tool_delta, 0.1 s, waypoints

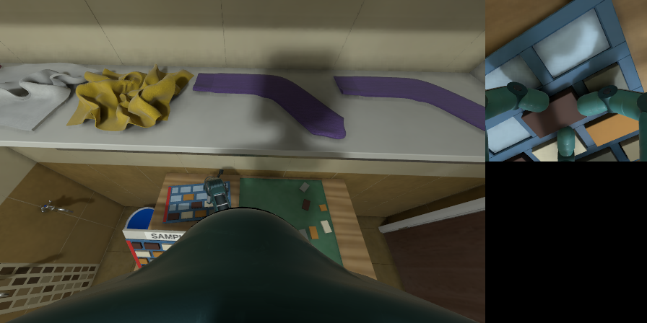R -146 875 338, 4 100 -1, 58 -3 -81, 34, tips 0 -28 136, 18 10 135, -24 14 136. Base. Head 0 57. Camera 892, 0 84 54, 100 0 0

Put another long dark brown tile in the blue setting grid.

R500500500499500501501t500498500i500500500m499500500 B501500500 E501500
